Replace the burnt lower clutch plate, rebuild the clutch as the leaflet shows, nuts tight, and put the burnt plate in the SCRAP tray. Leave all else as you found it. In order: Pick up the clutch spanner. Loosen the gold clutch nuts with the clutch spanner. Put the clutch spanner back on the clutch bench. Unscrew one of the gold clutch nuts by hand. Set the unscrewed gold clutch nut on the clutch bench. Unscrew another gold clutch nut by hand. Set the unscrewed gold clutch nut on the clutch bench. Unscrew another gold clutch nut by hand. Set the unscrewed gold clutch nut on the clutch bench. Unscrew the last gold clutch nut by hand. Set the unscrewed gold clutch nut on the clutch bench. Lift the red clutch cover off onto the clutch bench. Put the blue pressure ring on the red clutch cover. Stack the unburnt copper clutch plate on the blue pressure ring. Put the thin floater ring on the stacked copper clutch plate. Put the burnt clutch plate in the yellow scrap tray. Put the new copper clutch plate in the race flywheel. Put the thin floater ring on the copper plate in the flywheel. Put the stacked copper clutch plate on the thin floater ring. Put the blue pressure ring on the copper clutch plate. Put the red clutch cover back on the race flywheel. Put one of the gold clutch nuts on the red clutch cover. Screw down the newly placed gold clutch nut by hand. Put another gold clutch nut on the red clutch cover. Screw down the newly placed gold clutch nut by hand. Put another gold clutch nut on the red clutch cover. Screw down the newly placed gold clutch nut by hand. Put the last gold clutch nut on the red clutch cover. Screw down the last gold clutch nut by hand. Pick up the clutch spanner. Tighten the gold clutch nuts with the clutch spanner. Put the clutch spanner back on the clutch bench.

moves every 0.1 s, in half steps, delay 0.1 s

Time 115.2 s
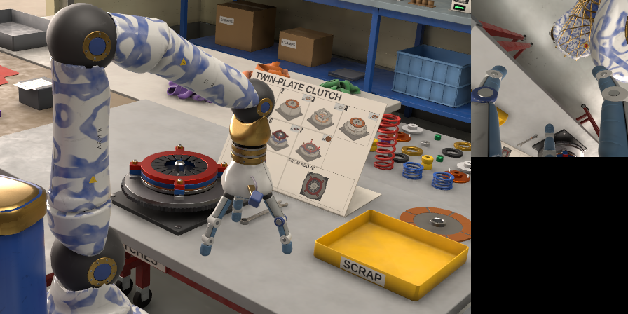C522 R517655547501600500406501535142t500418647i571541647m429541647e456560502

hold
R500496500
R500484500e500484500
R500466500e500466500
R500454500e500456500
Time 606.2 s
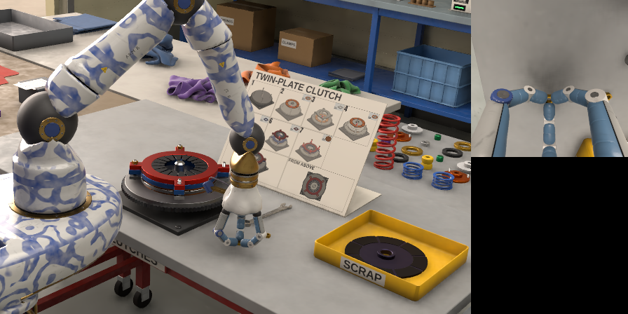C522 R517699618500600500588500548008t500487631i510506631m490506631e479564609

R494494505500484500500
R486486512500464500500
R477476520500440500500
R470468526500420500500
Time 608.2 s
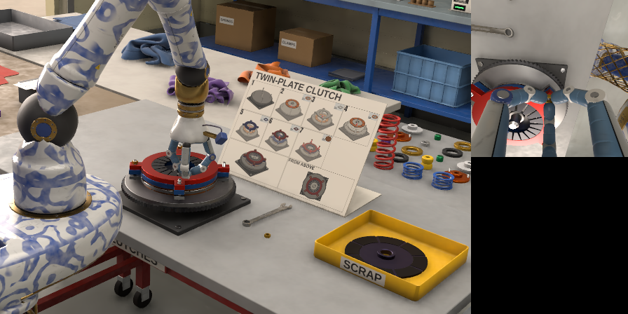C522 R484671648500600500413500450008t500487631i510506631m490506631e464549596

R479496521500436500500
R486498515500458500500
R492500507501480502500
hold
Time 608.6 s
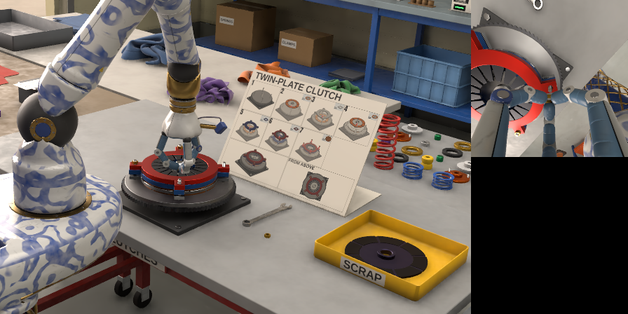C522 R480671652500600499441500420008t500487631i510506631m490506631e466550596

hold
hold
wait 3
R500502500
R499506498
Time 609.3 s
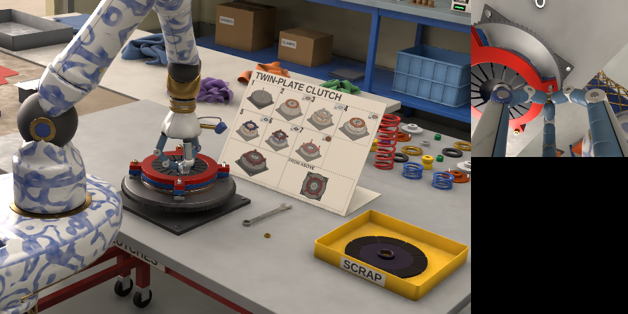C522 R480671652500600500441500419008t500487631i510506631m490506631e467551596

R500510497
R500510497
R499510498
R499510498
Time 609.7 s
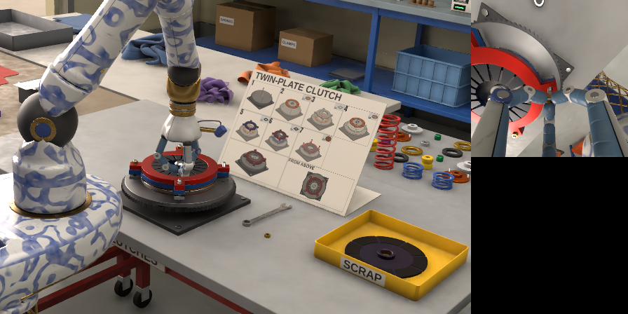C522 R480673652500600500441500419008t500487631i510506631m490506631e468551597

R499510498
R500510497
R499510498
R499510498
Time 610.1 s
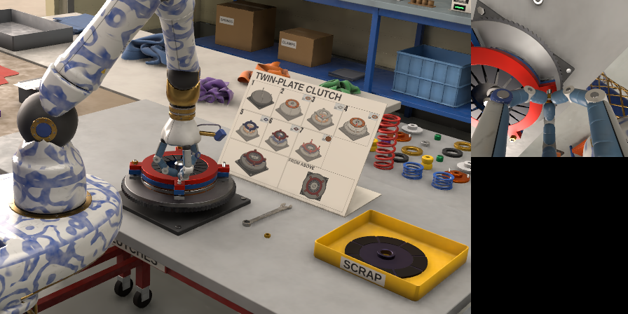C522 R480675652500600500441500419008t500487631i510506631m490506631e469552598

R499510498
R500510500
R500508500
R500496500
